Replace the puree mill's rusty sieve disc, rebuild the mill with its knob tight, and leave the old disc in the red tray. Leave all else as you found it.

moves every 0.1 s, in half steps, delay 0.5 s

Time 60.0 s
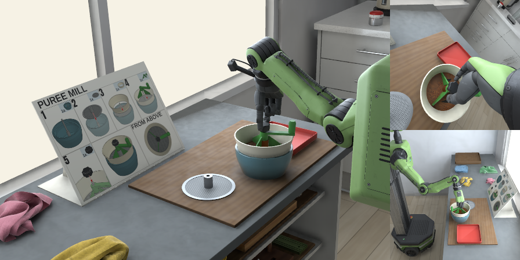C523 R540651614490597477538525589027t516518625i515576625m506544574r490540566e580626551

Rt500504500
R500502500501496498500t500501500i500495500
R497500501499476493500t500499500i500495500
R496500500496452485500t500504499i500497499
R492500499497430479500t501513497i501491497m500500498r500500498
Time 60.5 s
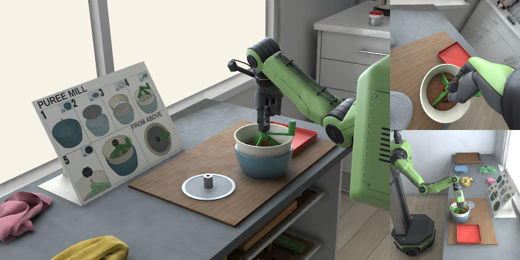C523 R540651614490597477538524589020t515523625i515572625m506544574r490540566e580626551

R490500498498416475500t501519495i502484495m500500497r500500497
R491500496504408471500t501520494i503481494
R490500493510404469500m500500497r500500497
R493500492514406469500t501520494m500500497r500500497
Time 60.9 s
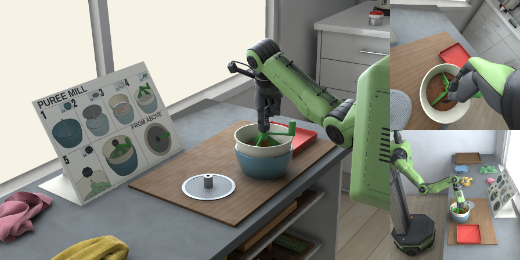C523 R540652614500597475522524594017t515524625i515568626m506544574r490540566e580626551

R493502490519412469500m500500497
R496502489521424472500m500500497r500501497
R498502490524436476500
R499502493522450481500m500500497r500501497
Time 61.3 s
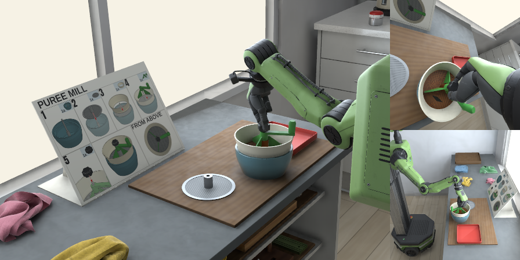C523 R539652614534593490462523590014t516526624i516566625m506544571r490540563e580628549

R499502493520462485500
R499502497512478492500t499519494m500500497r500501498
R498500499
hold
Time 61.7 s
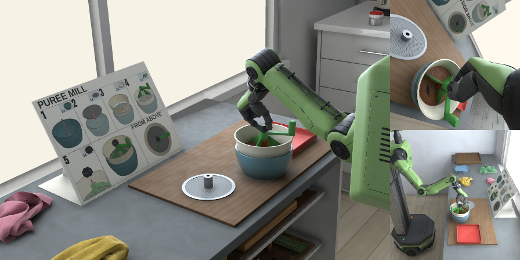C523 R539652613548584526425523562014t516526624i516566625m506544567r490541559e584636543

Rm500501499r500501499
Rt500515496i502487496
Rt500505499i501496499
R498498499t500499500i500501500m500499501r500499501
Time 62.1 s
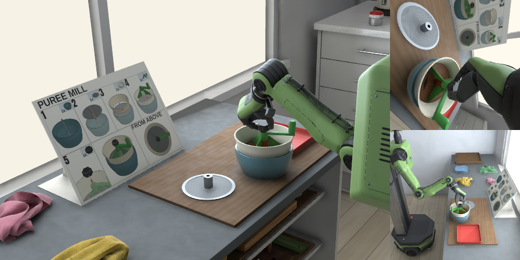C523 R539652613546576547414524546014t517526624i516566625m506544564r490542557e588639540

R498496499t500498500i500502500
R500494500498502499500t500498500i500503500
R501492503489518504500t500497500i500504500
R500494504482536511500t499495500i500506501m500500505r500499504
R499496508476548518500i500505501m500500506r500499505
R500496509477556521500i500504500m500500506r500498506
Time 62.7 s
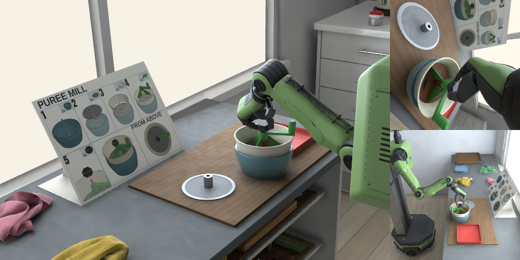C523 R539652613546576546414524546017t517524624i516567625m506544563r490542556e588639540

R505496509478566523500t499499500i499502500m500500506r500499505
R505496509481574527500r500500504
R507498508485584528500
R508498506489592530500
